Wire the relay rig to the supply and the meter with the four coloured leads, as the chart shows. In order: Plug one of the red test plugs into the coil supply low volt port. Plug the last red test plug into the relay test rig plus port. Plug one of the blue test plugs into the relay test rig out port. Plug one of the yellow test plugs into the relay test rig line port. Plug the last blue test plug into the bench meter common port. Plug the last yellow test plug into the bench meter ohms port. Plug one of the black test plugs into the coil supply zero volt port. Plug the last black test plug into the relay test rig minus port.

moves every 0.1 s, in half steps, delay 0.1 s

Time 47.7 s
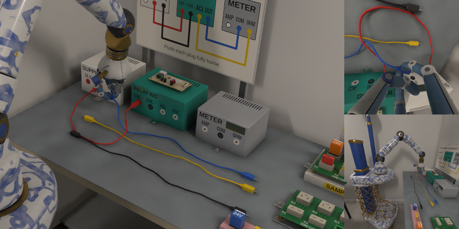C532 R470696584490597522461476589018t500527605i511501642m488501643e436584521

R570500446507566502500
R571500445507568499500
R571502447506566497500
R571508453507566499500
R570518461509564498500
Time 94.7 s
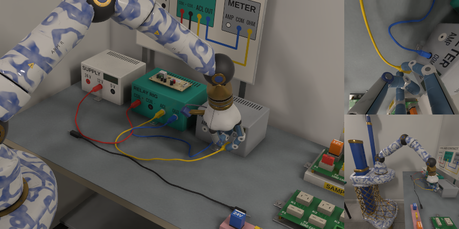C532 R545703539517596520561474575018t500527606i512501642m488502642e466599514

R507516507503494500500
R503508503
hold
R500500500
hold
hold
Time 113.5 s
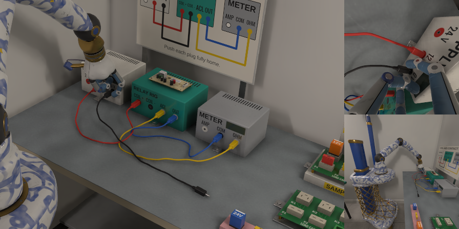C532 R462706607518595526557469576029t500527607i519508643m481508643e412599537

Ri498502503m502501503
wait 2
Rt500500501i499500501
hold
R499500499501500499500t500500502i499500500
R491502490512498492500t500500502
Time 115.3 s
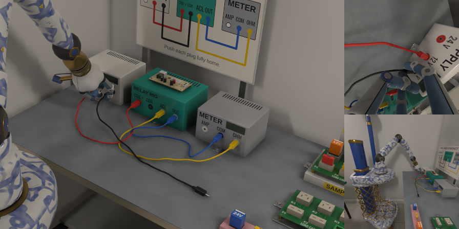C532 R458707602530585543549447570016t500527608i509505646m490506646e413590530

Ri486493492m516492491
Ri484493490m516492490
Ri482494489
Rt500500499i481496489
Ri480498488
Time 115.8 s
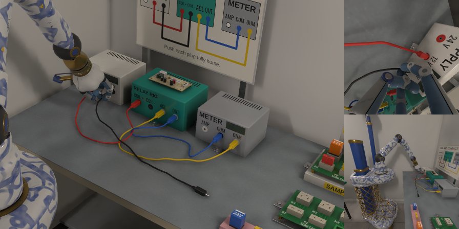C532 R458707602530585543549447569013t500527608i507501644m491502645e413590530

Ri479499488
hold
hold
R503500503
R507500507
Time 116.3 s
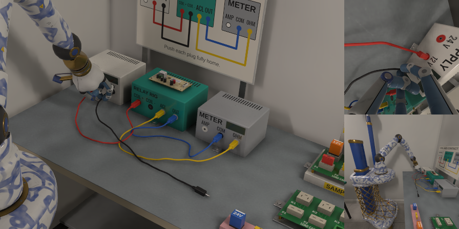C532 R458707602530585543549447570013t500527607i506502644m490502645e413590531

R510498515
R514496519
R517496522
R518494527t500500499i495506499
R521494530i492512499
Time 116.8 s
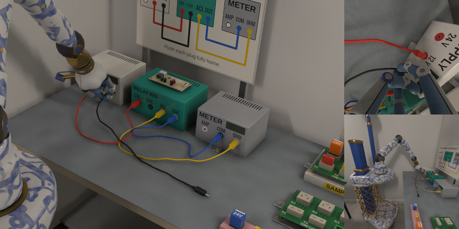C532 R460706605529586543549448570017t500527607i505492640m489492642e413592532

R522494531i493512501
R522494528t500500501i492512502
R521496527t500500502i493512503
R517500522i494512505
R514500519
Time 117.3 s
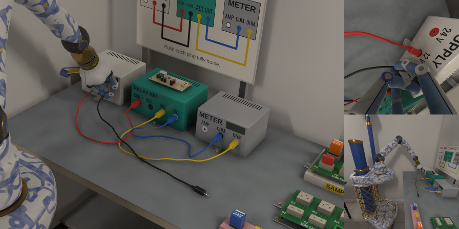C532 R462705608529586542549449570024t500527607i508486638m492485638e413594533

hold
hold
R509502513
R505504506
R499504499
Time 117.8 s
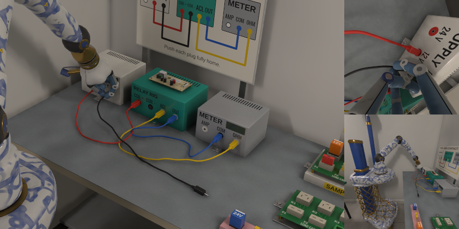C532 R462705608529586543549448570025t500527608i507485640m492485639e413593533

R495504491
R492504488
R490504485
R488504487i489510496
R489502488i489510495
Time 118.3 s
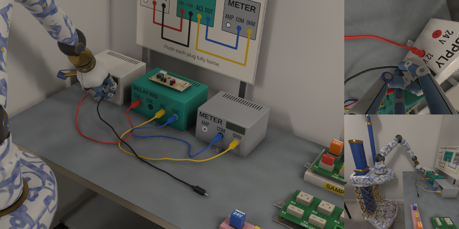C532 R460705604530585543549447569013t500527608i509498646m493498644e413591531

Rt500500498i487509494
Ri481505491
Ri478501488
Ri479500488
Ri500503498m494504501
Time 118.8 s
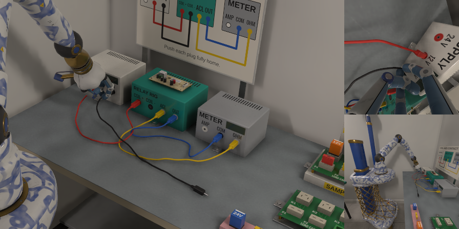C532 R459706603530585543549447570013t500527606i507506646m494499643e413590531

Ri509504500m492506500
Rt500500501i509503499
Rt500500502i510502499m492506500
Ri512505501m491507502
Ri507503502m494506503
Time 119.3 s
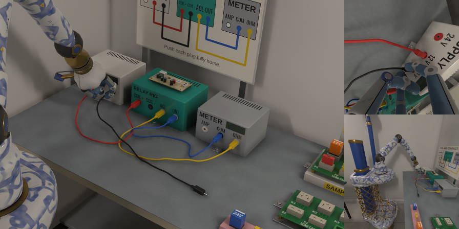C532 R459706603530585543549447570025t500527607i516510644m484506643e413590530

Rt500500498i503501503
hold
Rm500501501
Ri499499500
hold
Rt500500501
hold
R499496499t500500502
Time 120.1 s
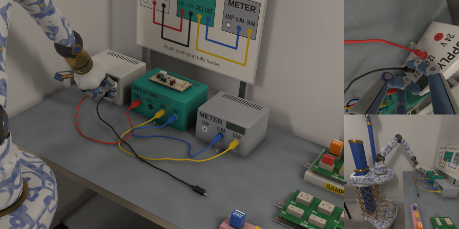C532 R459706603530585543549447570033t500527606i520511647m480511647e413590531

R496480490
R499464474500502500500
R516456446499514501500
R539458420496530504500
R556472410493542507500e453490483
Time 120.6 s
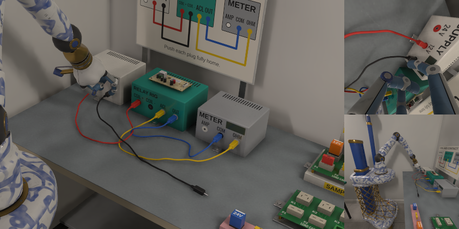C532 R462697592533586539557449565033t500527608i520511647m480511647e408583523

R568488408491552508500
R573496411491556511500
R574498412492558509500
R575498409492558509500
R575498409494556511500
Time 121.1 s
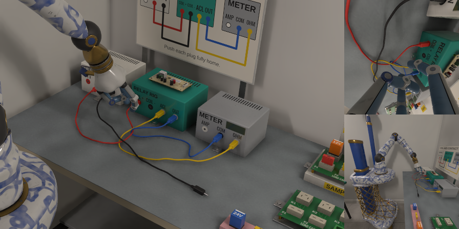C532 R482695567538591515586459531033t500527608i520511647m480511647e403586526

R577500409495556512500
R577500409497556511500
R577498409499556511500e548526527
R577496409501556513500
R579498411501556513500
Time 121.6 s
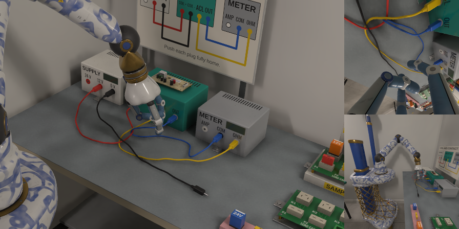C532 R502695542529596496594471483033t500527608i520511647m480511647e416592532

R579500411502554511500
R577508409504554510500
R574520412505554509500
R561542430504544507500e586546503
R544558450504530504500e571548504
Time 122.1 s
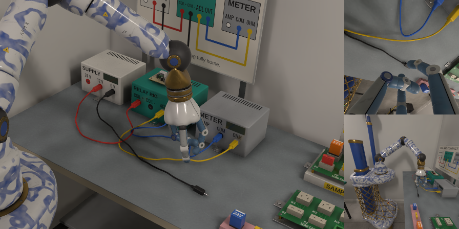C532 R522700519515598488577481440033t500527608i520511647m480511647e440601533

R524556470501516501500e548538503
R511542485e525524501
R502524496e510512502
Re501502501
hold
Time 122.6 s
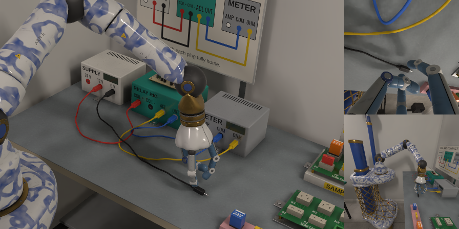C532 R525710515513598488573482434033t500527608i520511647m480511647e448607534

hold
R496508493503496500500
R491516484503492500500
R492518485
R496518493500498500500
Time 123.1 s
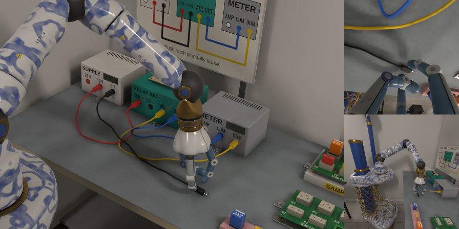C532 R524712512514599490575483437033t500527608i520511647m480511647e449606533

R499512499
R501504499
hold
hold
Ri492496500m509496500
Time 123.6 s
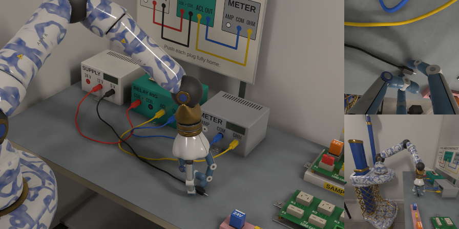C532 R524714512513599490576483437033t500527608i520511647m480511647e450607533

Ri484491492m516491492
Ri483491491m517491491
Ri484491490m516491490
Ri483494489m517494489
Ri481497489m518497489
